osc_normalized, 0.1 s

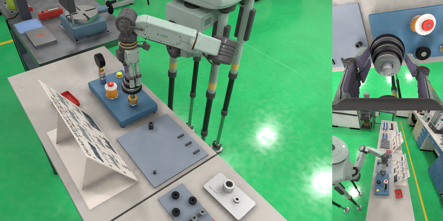R 585 35 196, 1 0 -100, -33 -94 0, 72. Base. Camera 1191 740 908, -55 -46 -70, -66 75 2

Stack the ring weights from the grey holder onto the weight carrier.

[-0.006, -0.001, 0.069, 0.000, 0.000, 0.000, -0.83, 0.000, 0.000, 0.000]
